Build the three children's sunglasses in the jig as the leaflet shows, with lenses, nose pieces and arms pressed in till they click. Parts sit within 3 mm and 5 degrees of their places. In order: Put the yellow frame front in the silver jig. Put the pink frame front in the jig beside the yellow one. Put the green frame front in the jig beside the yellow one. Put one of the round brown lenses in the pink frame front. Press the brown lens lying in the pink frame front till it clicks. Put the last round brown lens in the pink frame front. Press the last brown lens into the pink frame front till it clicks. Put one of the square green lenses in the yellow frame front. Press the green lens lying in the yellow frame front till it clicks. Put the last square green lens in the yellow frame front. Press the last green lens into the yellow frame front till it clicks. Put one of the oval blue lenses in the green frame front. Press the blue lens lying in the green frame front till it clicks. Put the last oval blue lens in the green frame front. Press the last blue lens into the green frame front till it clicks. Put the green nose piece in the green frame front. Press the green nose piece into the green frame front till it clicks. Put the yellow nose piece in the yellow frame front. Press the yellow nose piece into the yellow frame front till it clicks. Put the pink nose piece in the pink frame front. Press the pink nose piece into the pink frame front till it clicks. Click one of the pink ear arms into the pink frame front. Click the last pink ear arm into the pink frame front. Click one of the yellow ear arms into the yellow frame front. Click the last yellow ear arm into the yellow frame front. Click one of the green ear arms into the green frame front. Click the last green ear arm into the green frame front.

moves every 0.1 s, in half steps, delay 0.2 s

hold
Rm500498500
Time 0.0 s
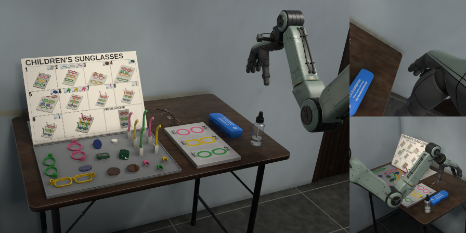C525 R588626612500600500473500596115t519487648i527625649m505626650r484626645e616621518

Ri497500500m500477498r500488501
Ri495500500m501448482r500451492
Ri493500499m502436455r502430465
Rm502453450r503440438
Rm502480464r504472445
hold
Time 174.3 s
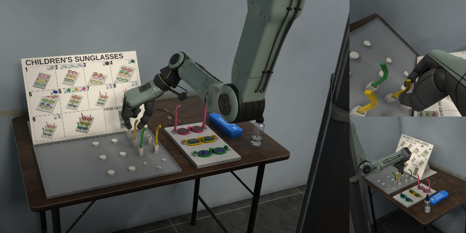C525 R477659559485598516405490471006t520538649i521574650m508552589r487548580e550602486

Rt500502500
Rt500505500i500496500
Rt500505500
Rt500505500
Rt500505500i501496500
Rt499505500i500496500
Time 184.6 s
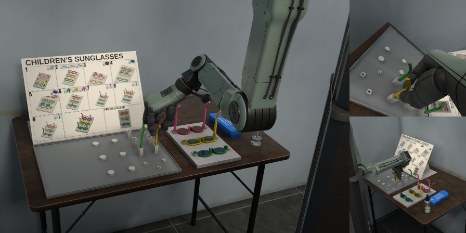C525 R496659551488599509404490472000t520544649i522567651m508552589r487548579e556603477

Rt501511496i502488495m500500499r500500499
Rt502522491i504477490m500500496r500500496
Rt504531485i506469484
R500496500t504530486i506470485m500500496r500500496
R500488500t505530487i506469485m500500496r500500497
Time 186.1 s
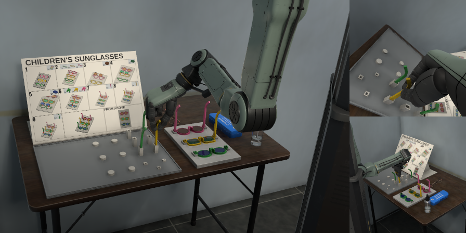C525 R496652551487599509404490472000t519547648i522564650m508553576r487550568e556603477

R558458544494502499500
R579490559494502497500
R584522564492502497500
R573538555
R553534538497500495500
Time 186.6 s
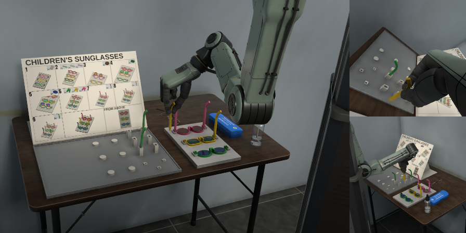C525 R511644563488599505404490474000t519547648i522564650m508554576r487551568e556602488

R531524523
R515514510
R506506503
R502502502
Rt506530487
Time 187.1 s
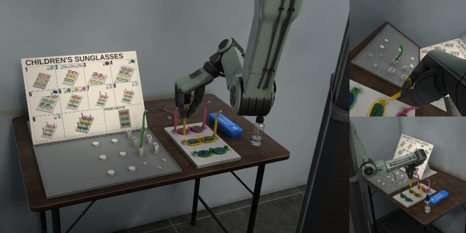C525 R520650568490599504404491474000t519547648i522564650m508554576r487551568e558600494

hold
hold
R505510491497504504500
R510520485497504508500
R508520489
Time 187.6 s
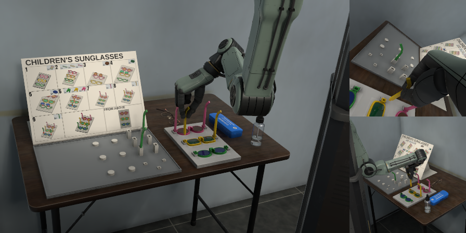C525 R520650568490599504404491475000t519547648i522564650m508554576r487551568e558600494

R503514496
R500512500
R500514500
R500510500
hold
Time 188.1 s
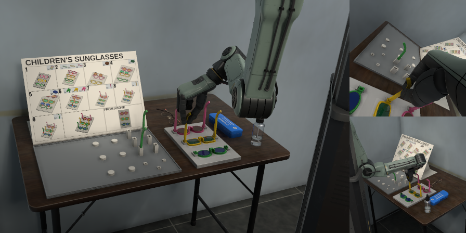C525 R521655567487599503404488476000t519547648i522564650m508554576r487551568e558601491

hold
R500506498
R500512498
R500516500
R500522500
R500522498t507530487
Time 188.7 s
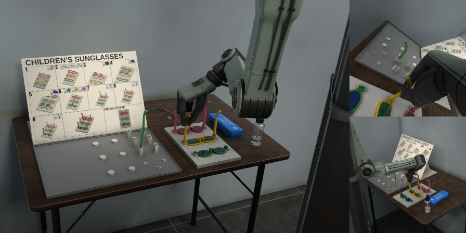C525 R521657566487599503404488476000t519547648i522564650m508554576r487551568e558601492

Rt504529487
hold
hold
R500512498t503515495i503483494
R498504498t501500500i500499500
R498504500500500500500t500499500i500500499
